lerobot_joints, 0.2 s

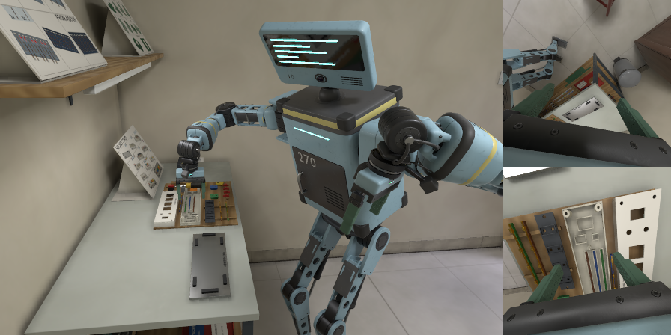R joints 93 75 -92 110 -100 75 -33, 407 -416 94, -1 0 -100, 93 -36 -1, 88. L joints 10 94 34 119 116 -99 -43, 341 399 364, 4 -24 -97, 98 20 -1, 110. Torso joints 464. Base. Camera 881 819 715, -49 -79 -35, -85 52 2
{"right_j1.pos": 93.0, "right_j2.pos": 75.0, "right_j3.pos": -92.4, "right_j4.pos": 109.6, "right_j5.pos": -100.0, "right_j6.pos": 74.7, "right_j7.pos": -32.7, "right_grip.pos": 80, "left_j1.pos": 9.6, "left_j2.pos": 94.1, "left_j3.pos": 33.9, "left_j4.pos": 118.8, "left_j5.pos": 116.4, "left_j6.pos": -98.9, "left_j7.pos": -42.8, "left_grip.pos": 100, "t1.pos": 463.6, "forward.pos": 0.0, "left.pos": 0.0, "turn_left.pos": 0.0}

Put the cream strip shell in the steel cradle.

{"right_j1.pos": 92.2, "right_j2.pos": 75.4, "right_j3.pos": -92.5, "right_j4.pos": 108.3, "right_j5.pos": -100.0, "right_j6.pos": 73.7, "right_j7.pos": -31.4, "right_grip.pos": 80, "left_j1.pos": 9.6, "left_j2.pos": 93.6, "left_j3.pos": 33.8, "left_j4.pos": 118.7, "left_j5.pos": 116.1, "left_j6.pos": -99.1, "left_j7.pos": -44.1, "left_grip.pos": 100, "t1.pos": 463.6, "forward.pos": -0.2, "left.pos": -0.2, "turn_left.pos": 0.0}
